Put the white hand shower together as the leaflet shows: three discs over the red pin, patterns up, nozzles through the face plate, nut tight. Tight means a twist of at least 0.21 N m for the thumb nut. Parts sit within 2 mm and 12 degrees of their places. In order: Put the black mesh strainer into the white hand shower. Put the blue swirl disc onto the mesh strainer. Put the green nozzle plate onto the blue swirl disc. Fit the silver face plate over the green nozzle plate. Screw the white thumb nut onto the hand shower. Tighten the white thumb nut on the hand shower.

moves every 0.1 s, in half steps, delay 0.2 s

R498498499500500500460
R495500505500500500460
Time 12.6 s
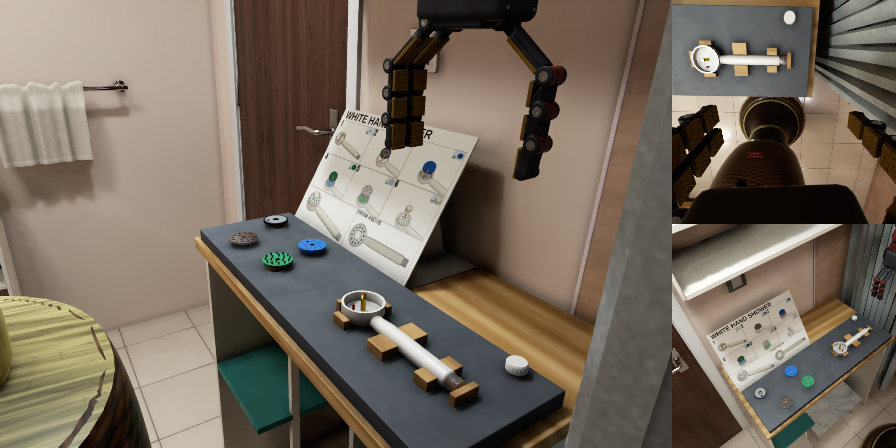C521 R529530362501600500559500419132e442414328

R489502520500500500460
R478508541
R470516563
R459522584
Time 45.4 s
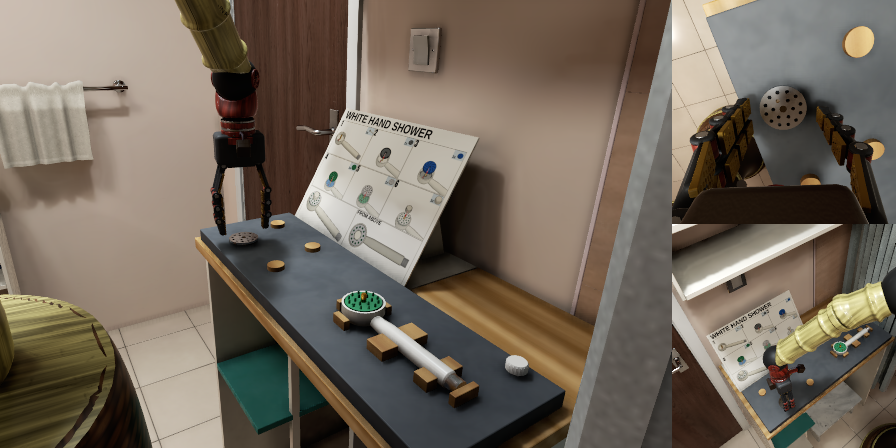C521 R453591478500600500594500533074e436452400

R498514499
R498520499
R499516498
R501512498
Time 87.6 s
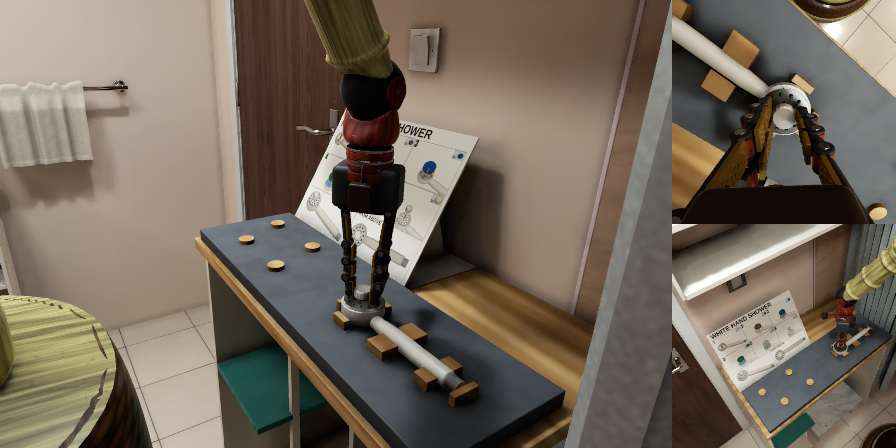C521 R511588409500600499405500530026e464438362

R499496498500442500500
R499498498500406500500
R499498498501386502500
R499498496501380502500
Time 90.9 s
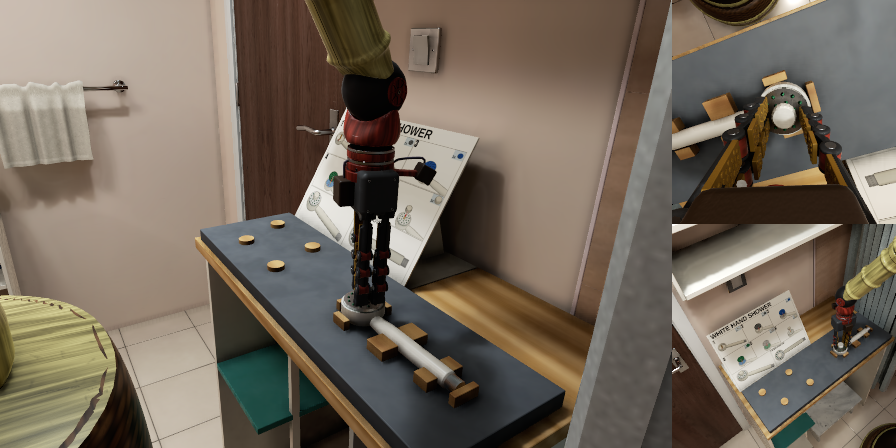C521 R511588409500600499472500596035e464438362

R499496498500510500500
R499496496500520500500
R499496496500552500500
R499498498500586500500
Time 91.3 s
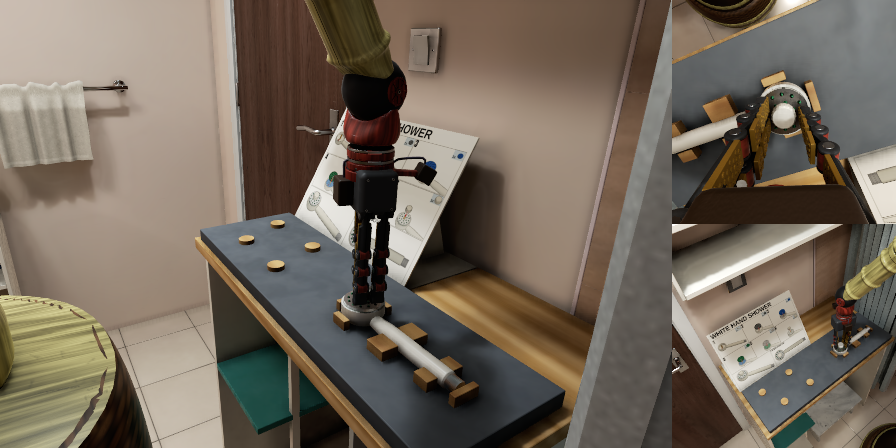C521 R511588409500600499479501598027e464438363

R499498498500606500500
R499498498499610498500
R499498498499612498500
R499498498499612498500
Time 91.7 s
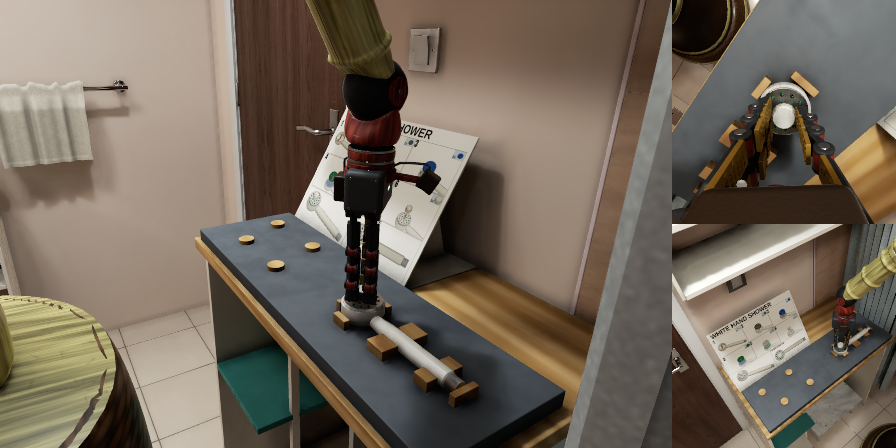C521 R511588409500600500552500585026e464438362

R499498498500612500500
R499498498500610500500
R499498498500610500500
R499498498499612498500
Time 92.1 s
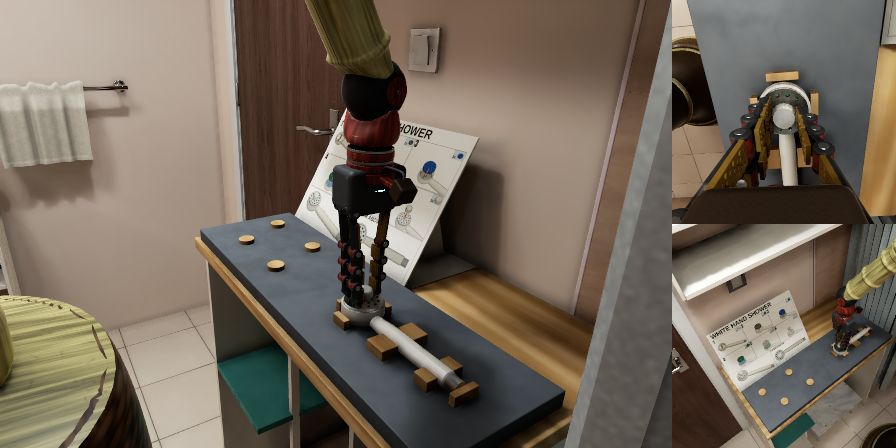C521 R511588409500600500594500534026e464438362

R499498498499612498500
R499498498499612498500
R499498498500612500500
R499498498500612500500
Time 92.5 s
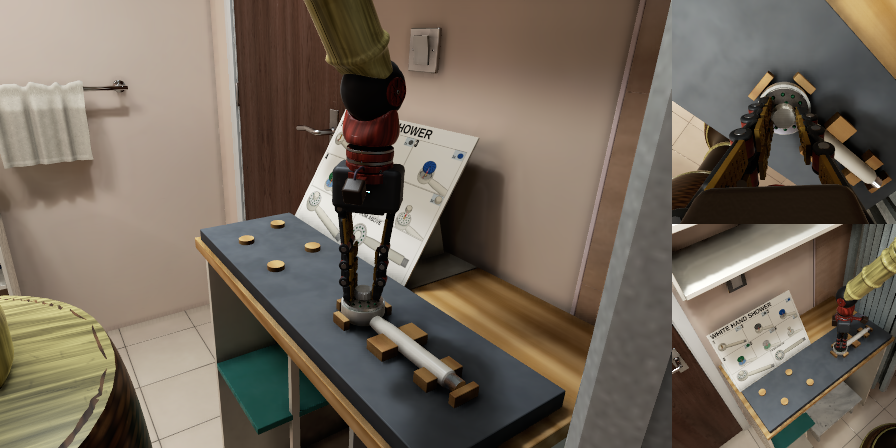C521 R511588409500600500591500458026e464438362

R499498496499610498500
R499498496499610498500
R499498496499612498500
R499498498499612498500
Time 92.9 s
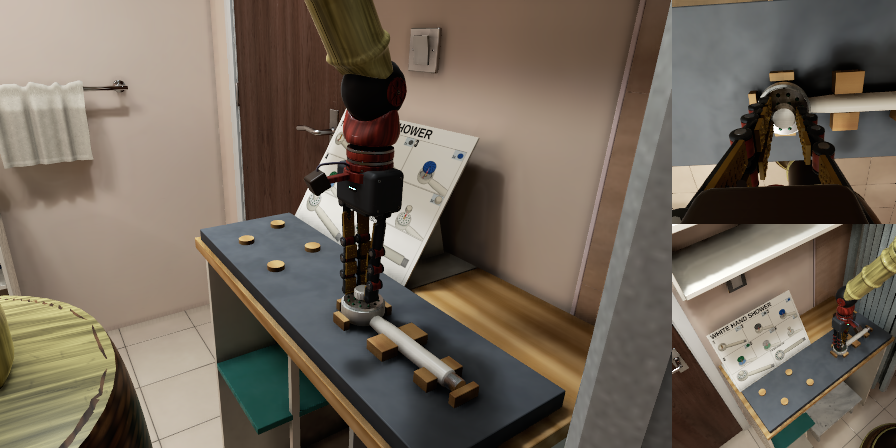C521 R511588409500600500536500407026e464437362

R499498498499612498500
R499498498500610500500
R499498496500610500500
R499498496500612500500
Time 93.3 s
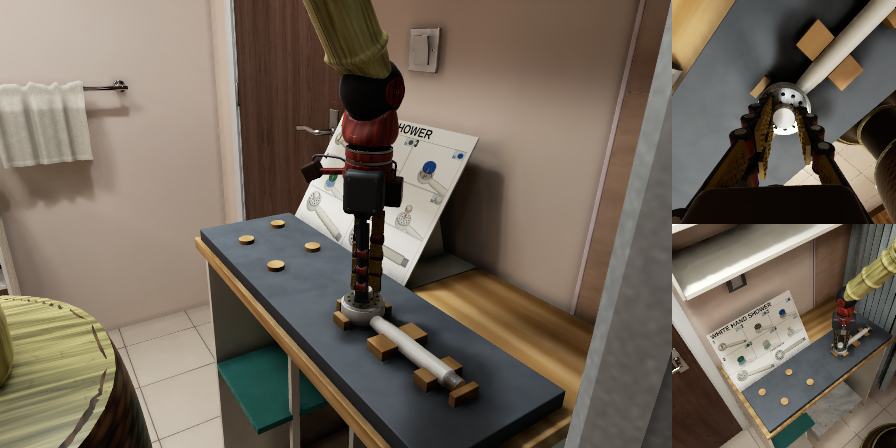C521 R511588409500600500451500413026e464438362

R499498496499612498500
R499498498498610499500
R499498498498600501500
R499498498500590500500
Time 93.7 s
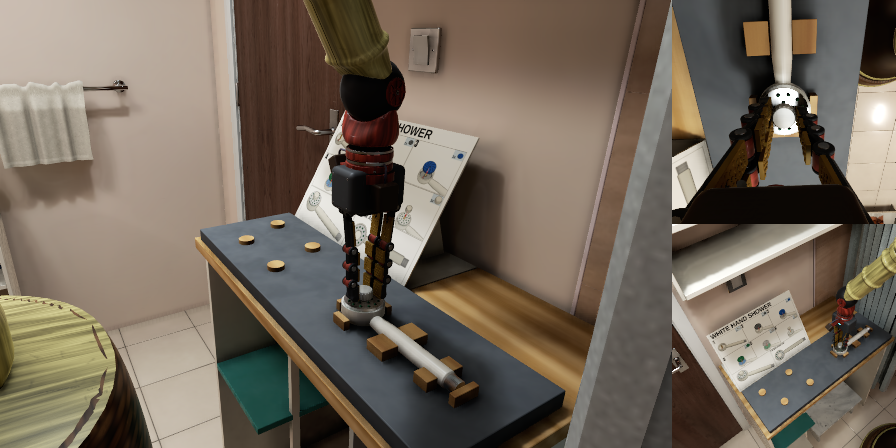C521 R511588409501600500407500462026e464438362

R499498496500578500500
R499498496500568500500
R498498494500556500500
R498498494500546500500
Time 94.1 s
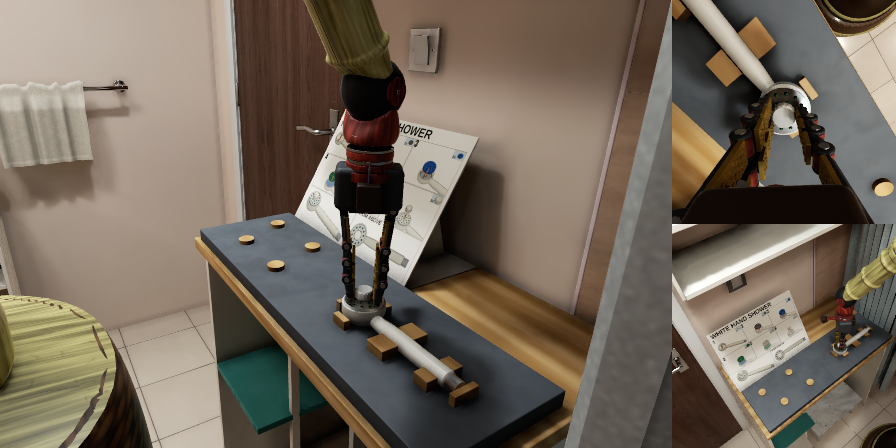C521 R511588409500600500402500521027e464438363

R498498494500536500500
R499498496500528500500
R499498496500518500500
Re513500515
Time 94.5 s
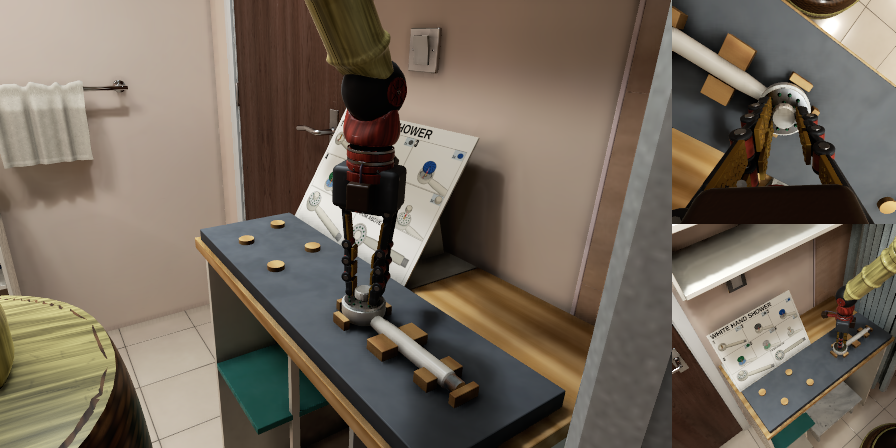C521 R511588409500600500410500543026e464438362

hold
hold
hold
R499498496500508500500
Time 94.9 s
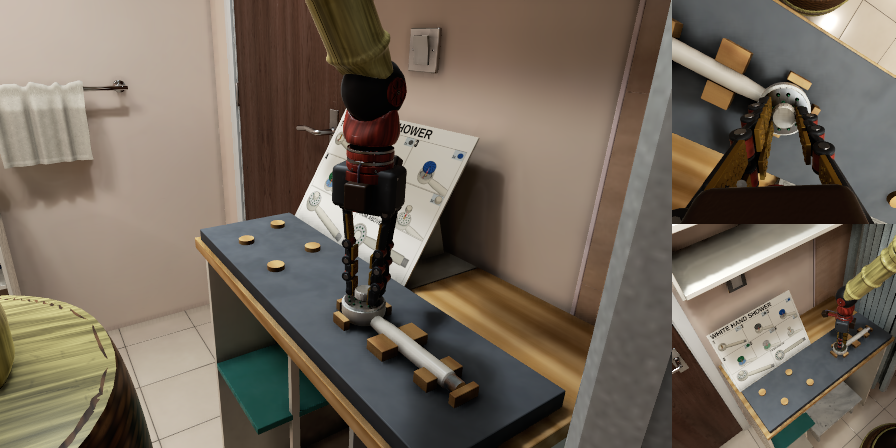C521 R511588409500600500410500544026e464437363

R499498496500518500500
R499498496500522500500
R499498496500522500500
hold
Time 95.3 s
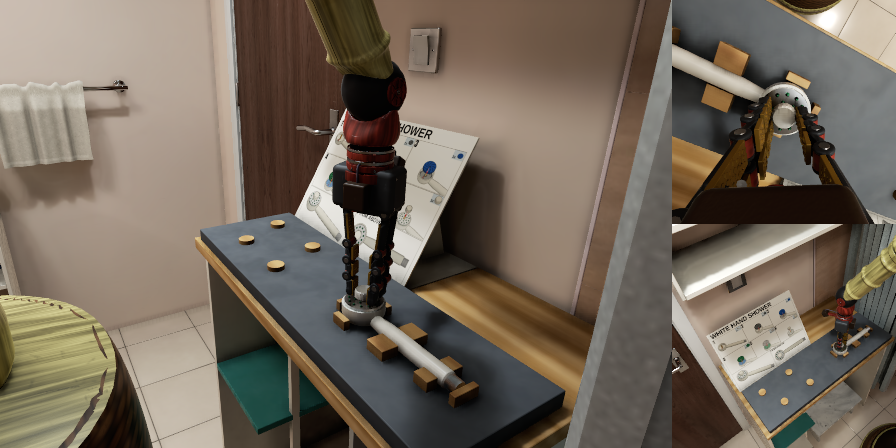C521 R511588409500600500415500552026e464437363

R499498496498508501500
hold
hold
R499498496500502500524
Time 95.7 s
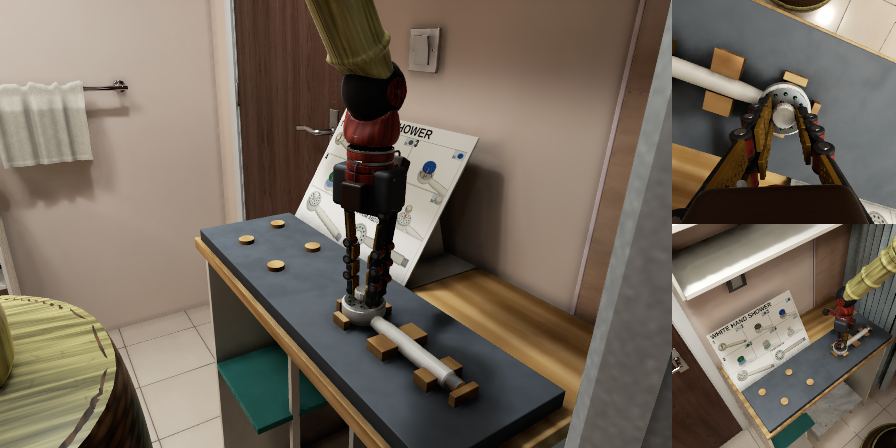C521 R511588409500600499418500557026e464437363

hold
hold
hold
hold
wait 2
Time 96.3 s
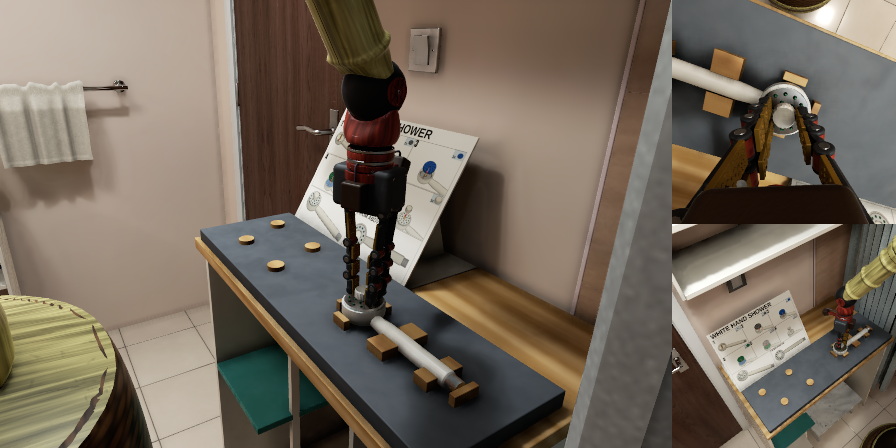C521 R511589409500600499418500557034e464437363

hold
R499494498
R498478499
R496454495
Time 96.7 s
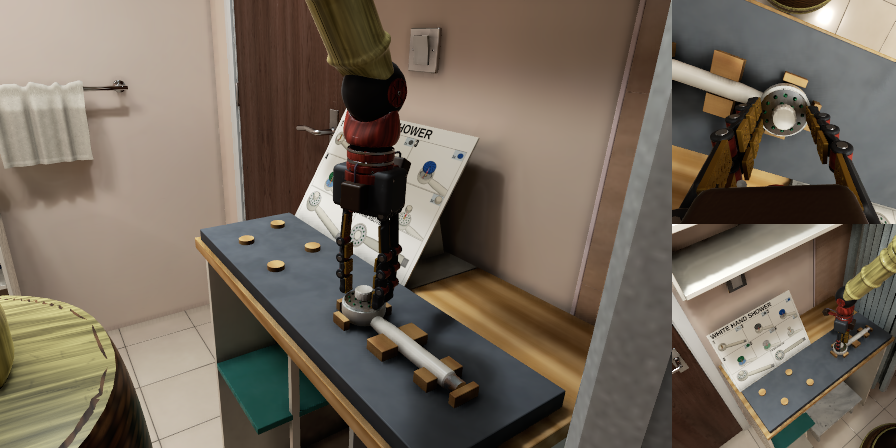C521 R511588409500600499418500558050e464437363

R490420488
R482396480
R471388471
R462398463
